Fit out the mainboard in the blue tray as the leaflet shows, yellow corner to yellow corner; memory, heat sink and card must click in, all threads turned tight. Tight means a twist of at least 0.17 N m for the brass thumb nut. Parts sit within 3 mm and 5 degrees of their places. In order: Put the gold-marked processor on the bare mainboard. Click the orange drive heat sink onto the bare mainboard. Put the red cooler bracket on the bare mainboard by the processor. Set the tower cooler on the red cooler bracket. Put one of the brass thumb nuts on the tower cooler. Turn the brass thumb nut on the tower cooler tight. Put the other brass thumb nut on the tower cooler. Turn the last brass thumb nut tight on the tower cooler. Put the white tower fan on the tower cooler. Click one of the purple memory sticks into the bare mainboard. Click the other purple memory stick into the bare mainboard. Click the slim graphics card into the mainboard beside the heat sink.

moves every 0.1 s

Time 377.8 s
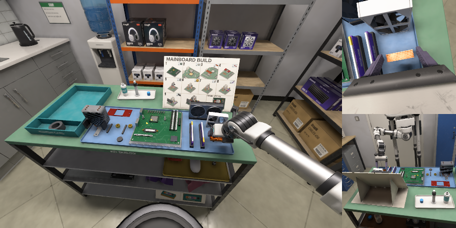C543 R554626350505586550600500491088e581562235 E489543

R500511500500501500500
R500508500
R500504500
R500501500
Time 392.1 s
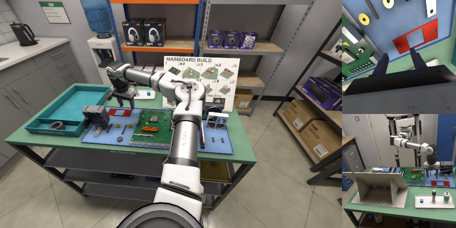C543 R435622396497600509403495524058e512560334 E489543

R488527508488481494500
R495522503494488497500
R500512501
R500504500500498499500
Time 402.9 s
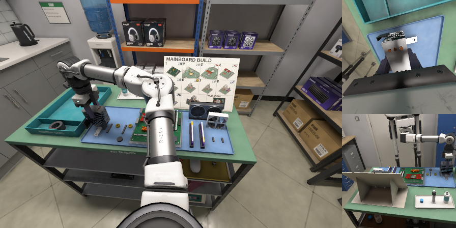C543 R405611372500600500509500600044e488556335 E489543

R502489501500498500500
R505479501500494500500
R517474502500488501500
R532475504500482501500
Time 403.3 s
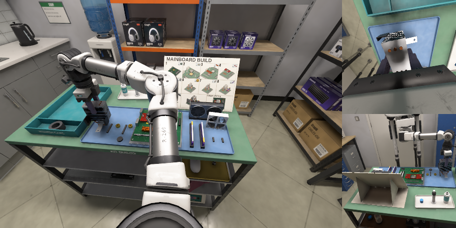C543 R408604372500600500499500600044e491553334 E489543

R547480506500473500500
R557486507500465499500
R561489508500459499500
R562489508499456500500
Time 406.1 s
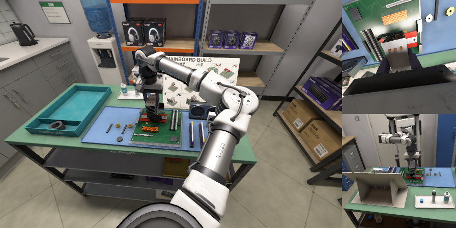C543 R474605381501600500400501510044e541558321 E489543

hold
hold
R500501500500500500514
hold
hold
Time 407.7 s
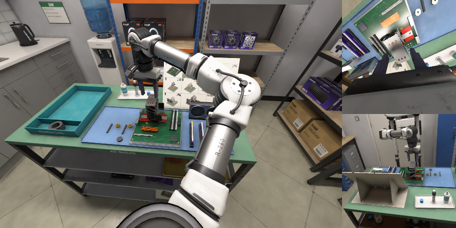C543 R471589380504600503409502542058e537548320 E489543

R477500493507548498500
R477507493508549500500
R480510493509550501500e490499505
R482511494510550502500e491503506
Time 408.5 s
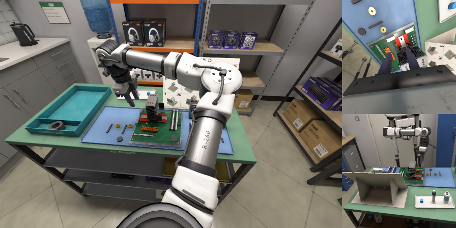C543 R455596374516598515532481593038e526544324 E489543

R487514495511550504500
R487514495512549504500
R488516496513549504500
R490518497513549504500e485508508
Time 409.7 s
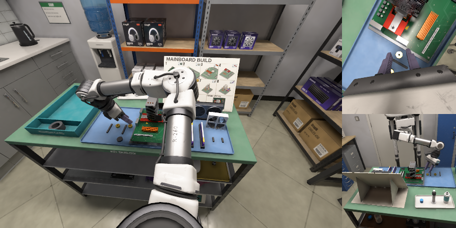C543 R444623370544587521554493416038e504550333 E489543

R500513499508516501500e492501501
R500504500503505501500
hold
hold
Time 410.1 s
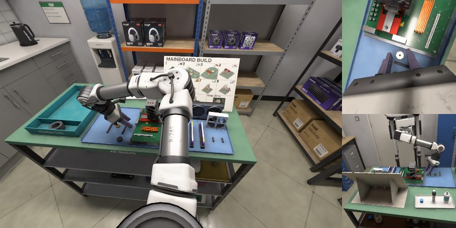C543 R444626370546586521542500409038e502551333 E489543

R500505500
R500510500499500500500
R500513500
R500513500
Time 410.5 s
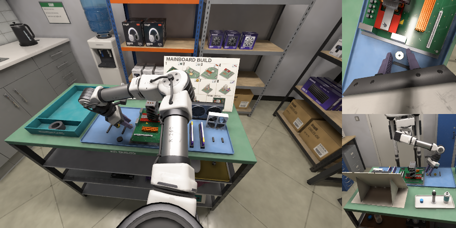C543 R444630370546587521542499409038e501553334 E489543

R500509500
R500505500
hold
hold
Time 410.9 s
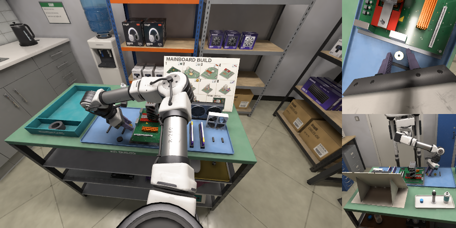C543 R444632370546587521542499409038e501554334 E489543

R500500500500500500481
hold
hold
hold
hold
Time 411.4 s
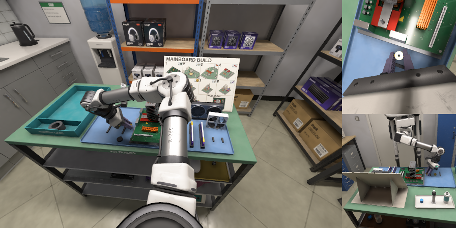C543 R444632370546587521542499409021e501554334 E489543

hold
R500489500500501500497
R502478501500502500500
R508469505500506500500
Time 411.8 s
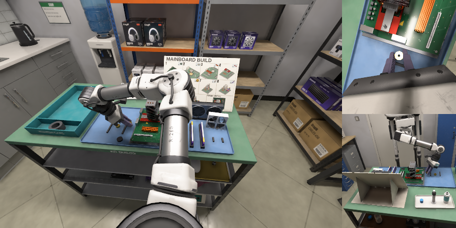C543 R445626371546587520540500408021e502552333 E489543

R515466511500509500500
R523470518500512500500
R528478522500513500500
R527489521500511500500
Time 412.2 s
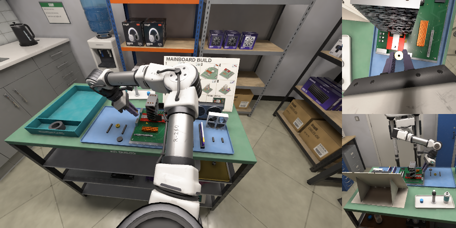C543 R455615378549587511523500403021e506547331 E489543

R522499517500508500500
R513510510500504499500
R506515505500502499500
R501511501
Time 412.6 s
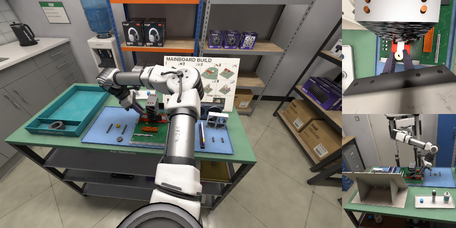C543 R460618382550586508517499402021e508549332 E489543

hold
R500500500
hold
hold
R500502500501501500500
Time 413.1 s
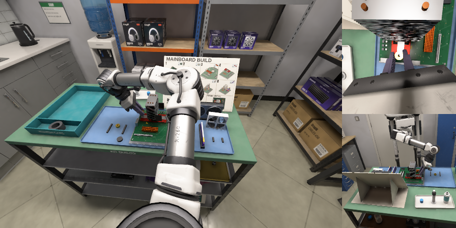C543 R460619382550586508517499401021e507549332 E489543

R501504500
R501505500
R500505500
R500505500
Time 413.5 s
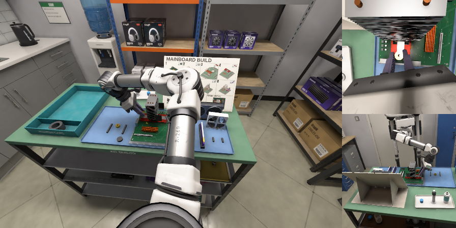C543 R460621382550586508516500401021e508550332 E489543

R500504500
R500503500
R500503500
hold
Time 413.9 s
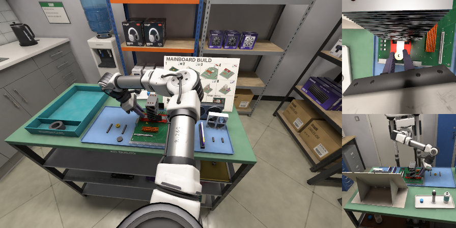C543 R460623382550586508516500401021e508551332 E489543

hold
hold
R499500500499504507496
R499501500498508513500
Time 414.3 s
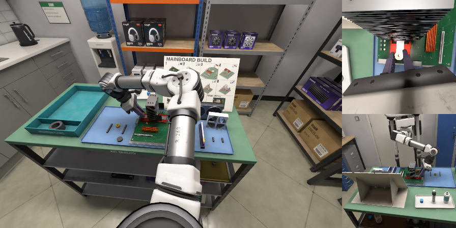C543 R460623382547588507514500401021e509551332 E489543

R498501500497511515500
R498501500496510514510
R498500500497506509508
R498500501498498504500
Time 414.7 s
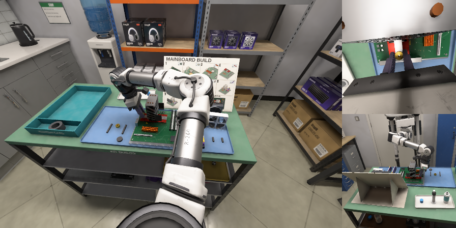C543 R460623382530595498502497400021e516554331 E489543

R498500501493477501500
R500500500487456501500
R499501499483446502500
R496502496482443502500
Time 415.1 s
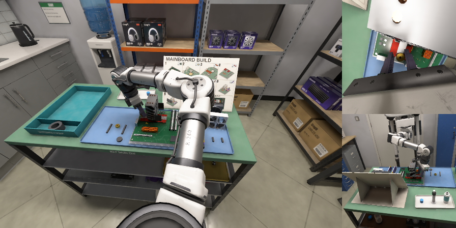C543 R460623382529596497551482416029e516556332 E489543

R498500498483443501500
R500499500483443502500
R501500501483444502500
R501501500483444501500
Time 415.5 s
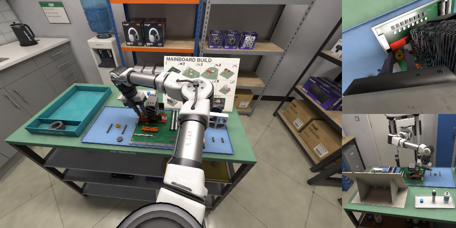C543 R460623382529596497593471478029e517558332 E489543

R500500500483444501500
R500500500483444502500
R500500500483444502500
R500500500483444502500
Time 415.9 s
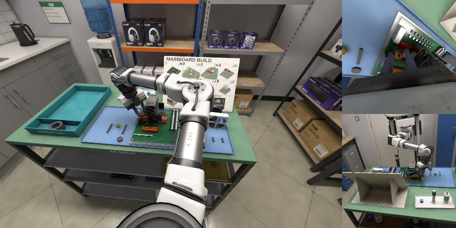C543 R460623382529596497570481569029e517560332 E489543

R500500500483444502500
R500500500483444501500
R500500500483443501500
R499500500483443502500e499494499
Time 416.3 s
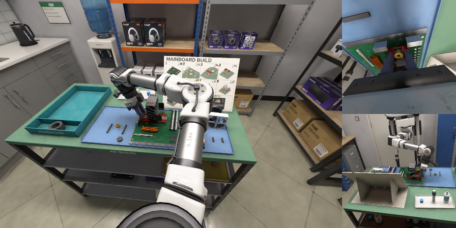C543 R460623382530595497494505600029e517561333 E489543

R500500500483444502500
R500499500483444502500
R500501500483444501500
R500501500483444501500
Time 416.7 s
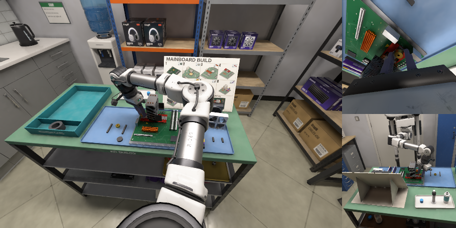C543 R460623382529596498429523567029e518560333 E489543

R500500500483444502500
R500499500484448502488
R500500500490468501500
R500500500498493500500
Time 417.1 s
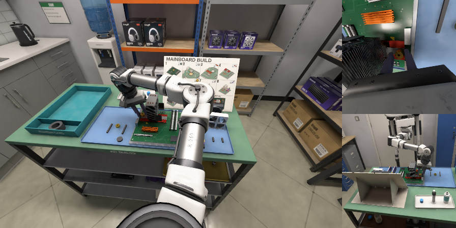C543 R459623382529596498405529490024e518561333 E489543

R501500500506522499500
R501500500513544498500
R501500500516554497500
R501500500517556498494
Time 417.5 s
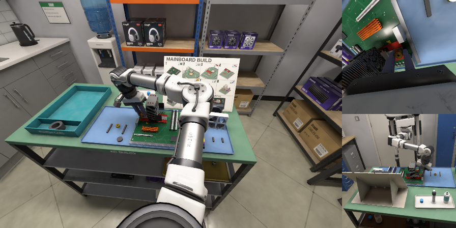C543 R460623382529596497414528543022e517560333 E489543

R501500500517556498500
R501500500517556498500
R500500500517556498500
R500500500517556498500
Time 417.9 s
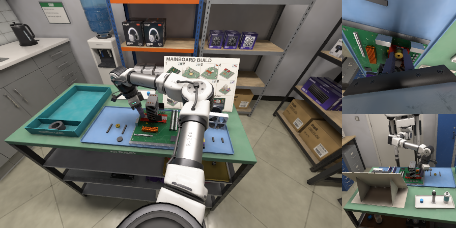C543 R460623382529596497477510597021e517558332 E489543

R500500500517556498500
R500500501517556498500
R500501501518556498500
R500501501518556498500
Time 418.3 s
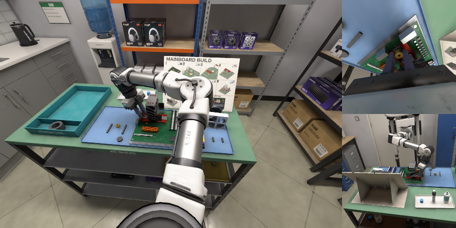C543 R460623382529596496557486581022e516556332 E489543

R500500501518556498500
R500500501518557497500
R501500501518557497500
R501500501518556497500
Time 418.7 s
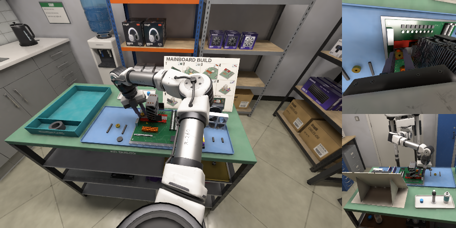C543 R460623382529596496596472507022e516553331 E489543

R501500501518556497500
R501499501517556498500
R500499501517556498500e498495499
R501499501517556498500
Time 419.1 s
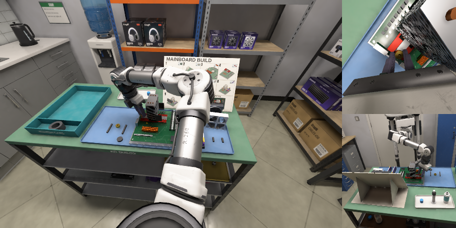C543 R460623382529596497566478428022e515551331 E489543

R501500501517556497500
R500500500516552498510
R500500500510533499507
hold
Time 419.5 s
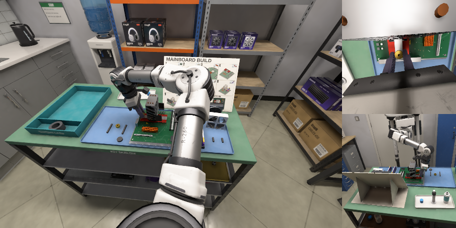C543 R460623382529596498505496400021e514548330 E489543

R500501500500502499500
hold
R500500500500500500500
hold
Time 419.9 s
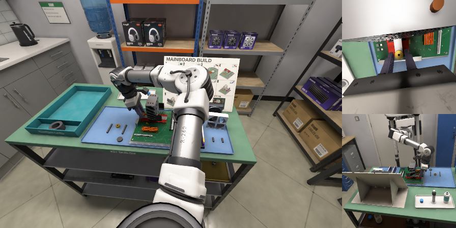C543 R460623382529596497501497400028e513548330 E489543

hold
hold
R500500500493476501500
R500500500486453501500
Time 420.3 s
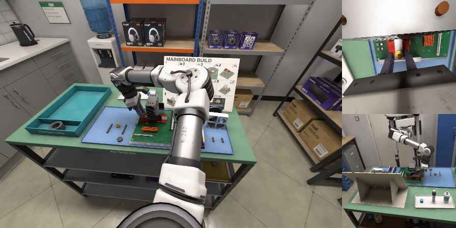C543 R460623382529596497514493401028e514548330 E489543

R500500500483445501500
R500500500483444502500
R500500500483444502500
R500500500483444502500
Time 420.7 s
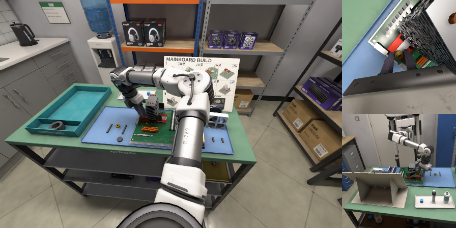C543 R460623382529596497581474448028e515552331 E489543

R500500501483444502500
R500500500483444502500
R501500499483444501500
R500500500484444502500
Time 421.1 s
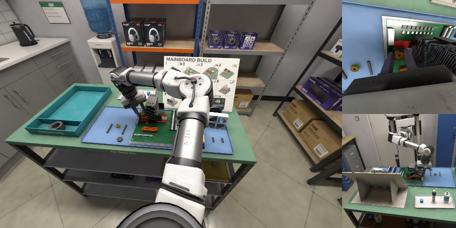C543 R460623382530595497591473532028e516555332 E489543

R500500500483444502500
R501500500483444501500
R500500501483444502500
R500500500483444502500
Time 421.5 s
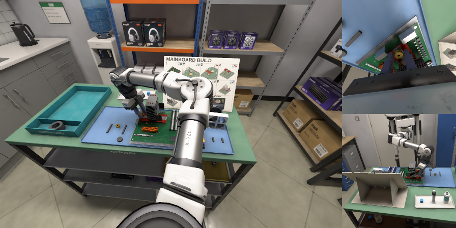C543 R460623382530595497535492593028e517557332 E489543

R500500500483444502500
R500500500483444502500
R500500500483444501500
R500500500483444501500
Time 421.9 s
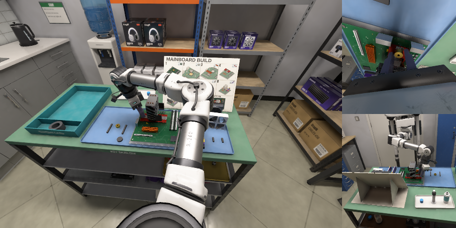C543 R460623382530595497454517587028e517559332 E489543

R500500500483444502500
R500500500483444502500
R500500500483444502500
R500500500484447501489
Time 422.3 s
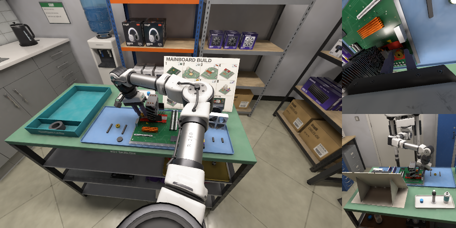C543 R460623382529596497406529519028e518561333 E489543

R500500500490467501500
R500500500498493500500
R500500500507522499500
R501500500513544498500
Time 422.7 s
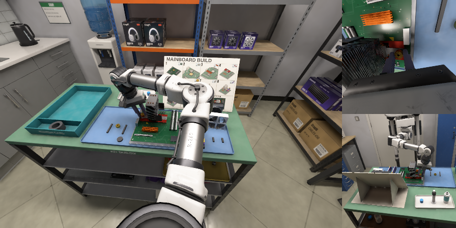C543 R459623382529596498404529503023e518561333 E489543

R501500500516554498500
R501500500517556498494
R501500500517557498500
R501500500517557498500
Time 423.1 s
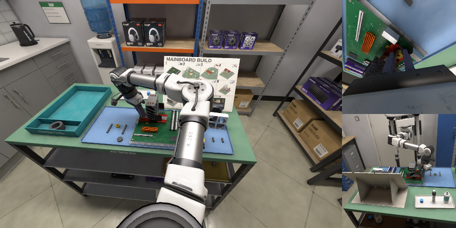C543 R459623382529596497439521577022e517559332 E489543

R501500500517557498500
R501500500517557498500
R501500500517556498500e499498500
R500501500517556498500
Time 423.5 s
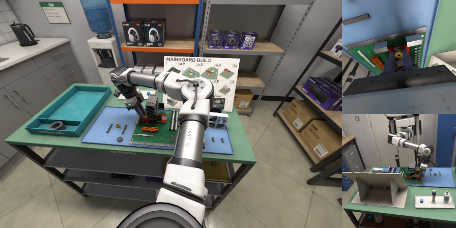C543 R460623382529596497509501600021e517557332 E489543

R500501501517556498500
R500501501518556498500
R500501501518556497500
R501501501518556497500
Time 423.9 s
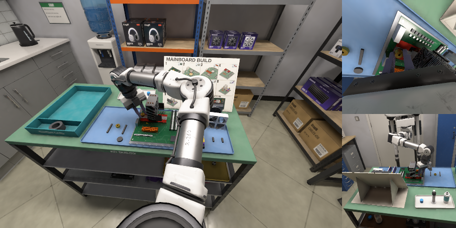C543 R459623382529596496584477549022e516555332 E489543

R501501501518556497500
R501501502518556497500
R501501502517556498500
R501501501517557498500
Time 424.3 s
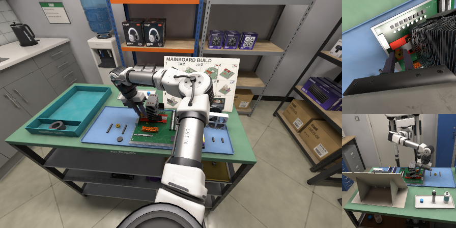C543 R459623382529596497592471475022e515552331 E489543

R501501501517557497500
R501501501517556497500
R501502501517556497500
R501502501516552498510
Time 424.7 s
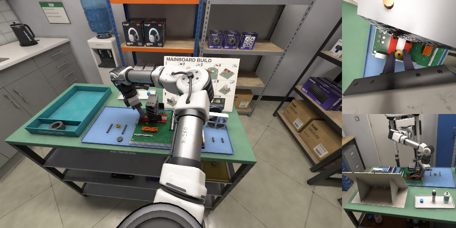C543 R459623382529596497539485409021e514549330 E489543

R501502501510533499507
hold
hold
R500500500500500500500
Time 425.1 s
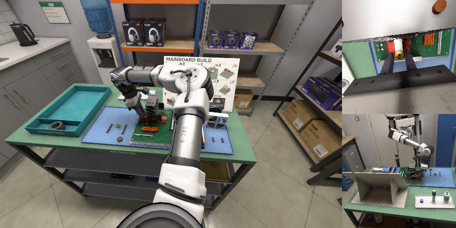C543 R460623382529596497501497400028e513547330 E489543

hold
hold
hold
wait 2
R500500500493476500500
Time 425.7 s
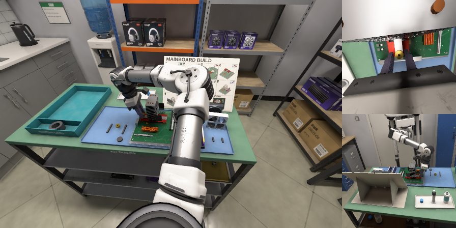C543 R460623382529596497505496400028e513547330 E489543

R500500500486453501500
R501500500483445502500
R501500500483444502500
R500500500483444502500
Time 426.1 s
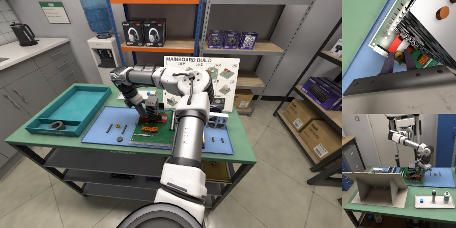C543 R460623382529596497575475439028e515551331 E489543

R499500500483444502500
R500500500483444502500
R500500500484444502500
R500501500483444501500
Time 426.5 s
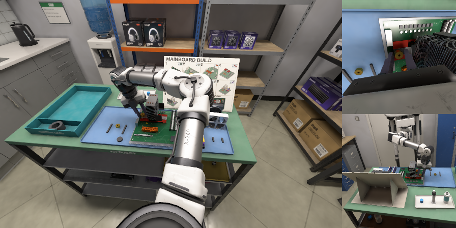C543 R460623382529596497594472522028e516554331 E489543

R500500500483444501500
R500500500483444502500
R501500500483444502500
R501500500483444502500
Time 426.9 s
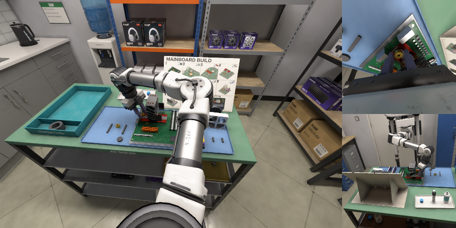C543 R460623382530595497545489589028e516556332 E489543

R500500500483444502500
R500500500483444502500
R500500500483444502500
R500500500483444501500
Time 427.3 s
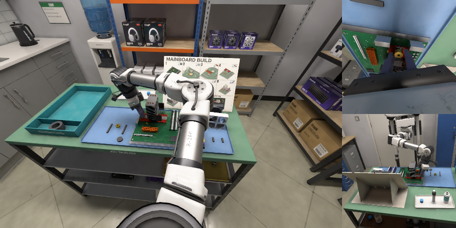C543 R460623382529596497464514592028e517558332 E489543

R500500500483444501500
R499500500483444502500
R500500500483444502500
R500500500483444502500
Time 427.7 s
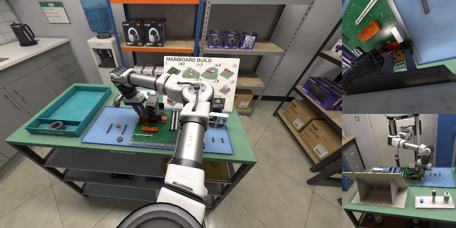C543 R460623382529596497409529529028e517560333 E489543

R500500500484448501489
R500500500490467501500
R500500500498492500500
R500500500507522499500
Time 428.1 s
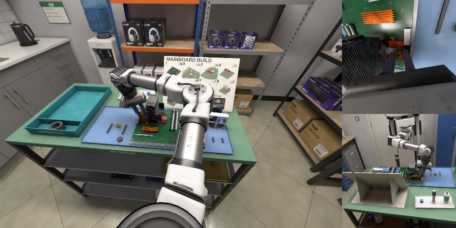C543 R459623382529596498405529490023e518561333 E489543

R501500500513544498500
R501500500516554498500
R501500500517556498494
R501500500517557498500
